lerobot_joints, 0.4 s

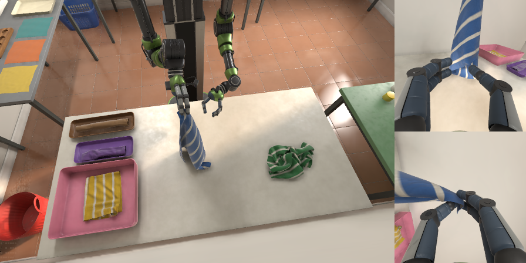R joints -22 11 126 -19 -93 2, 642 -75 485, 99 10 -7, 5 20 98, 0, tips 0 -6 145, 12 2 147, -12 3 147. L joints 2 -18 91 93 -70 -14, 482 61 190, 88 -47 -7, -47 -88 0, 30, tips 0 24 146, 12 -23 146, -12 -23 146. Torso joints 766. Base. Camera 1011 -73 1057, -44 5 -90, 15 99 -1
{"right_j1.pos": -21.9, "right_j2.pos": 10.8, "right_j3.pos": 126.2, "right_j4.pos": -18.8, "right_j5.pos": -93.0, "right_j6.pos": 2.0, "right_grip.pos": 0, "right_thumb_x.pos": 0.0, "right_thumb_y.pos": -5.6, "right_thumb_z.pos": 145.3, "right_index_x.pos": 11.5, "right_index_y.pos": 1.6, "right_index_z.pos": 147.4, "right_middle_x.pos": -11.5, "right_middle_y.pos": 3.0, "right_middle_z.pos": 147.2, "left_j1.pos": 1.9, "left_j2.pos": -17.9, "left_j3.pos": 91.2, "left_j4.pos": 92.9, "left_j5.pos": -70.3, "left_j6.pos": -14.3, "left_grip.pos": 24, "left_thumb_x.pos": 0.0, "left_thumb_y.pos": 24.2, "left_thumb_z.pos": 145.8, "left_index_x.pos": 11.5, "left_index_y.pos": -23.0, "left_index_z.pos": 146.1, "left_middle_x.pos": -11.5, "left_middle_y.pos": -23.4, "left_middle_z.pos": 146.2, "t1.pos": 766.1, "forward.pos": 0.0, "left.pos": 0.0, "turn_left.pos": 0.0}

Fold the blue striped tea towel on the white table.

{"right_j1.pos": -21.9, "right_j2.pos": 10.8, "right_j3.pos": 126.2, "right_j4.pos": -18.8, "right_j5.pos": -93.0, "right_j6.pos": 2.0, "right_grip.pos": 0, "right_thumb_x.pos": 0.0, "right_thumb_y.pos": 12.6, "right_thumb_z.pos": 136.3, "right_index_x.pos": 11.5, "right_index_y.pos": -12.6, "right_index_z.pos": 140.2, "right_middle_x.pos": -11.5, "right_middle_y.pos": -12.7, "right_middle_z.pos": 139.6, "left_j1.pos": 1.9, "left_j2.pos": -17.9, "left_j3.pos": 91.2, "left_j4.pos": 92.9, "left_j5.pos": -70.2, "left_j6.pos": -14.3, "left_grip.pos": 24, "left_thumb_x.pos": 0.0, "left_thumb_y.pos": 24.5, "left_thumb_z.pos": 145.0, "left_index_x.pos": 11.5, "left_index_y.pos": -22.5, "left_index_z.pos": 146.3, "left_middle_x.pos": -11.5, "left_middle_y.pos": -23.8, "left_middle_z.pos": 146.2, "t1.pos": 766.2, "forward.pos": 0.0, "left.pos": 0.0, "turn_left.pos": 0.0}
